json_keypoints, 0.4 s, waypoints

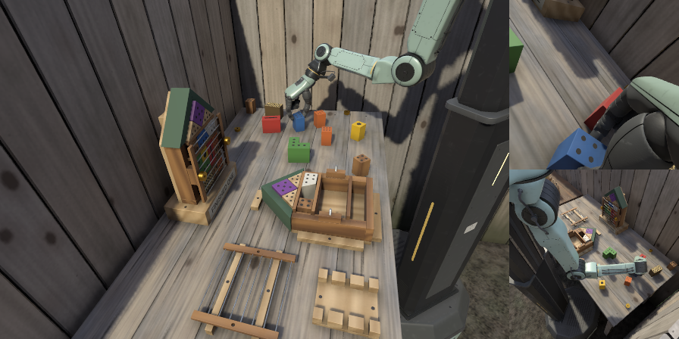R 481 240 64, 0 0 -100, 23 97 0, 18, tips 20 29 148, 21 81 150, 8 52 84, -13 48 74. Base. Camera -517 806 637, 76 -26 -59, -39 -92 -10
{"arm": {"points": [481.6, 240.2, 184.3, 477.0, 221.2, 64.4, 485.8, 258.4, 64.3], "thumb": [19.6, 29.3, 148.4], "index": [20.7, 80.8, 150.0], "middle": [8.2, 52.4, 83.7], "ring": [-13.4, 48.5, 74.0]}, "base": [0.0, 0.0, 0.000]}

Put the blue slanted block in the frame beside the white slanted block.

{"arm": {"points": [481.4, 241.2, 192.3, 478.6, 229.6, 72.3, 483.9, 252.0, 72.2], "thumb": [21.7, 54.2, 140.9], "index": [24.3, 56.5, 142.3], "middle": [8.3, 52.1, 77.4], "ring": [-13.4, 49.7, 69.3]}}
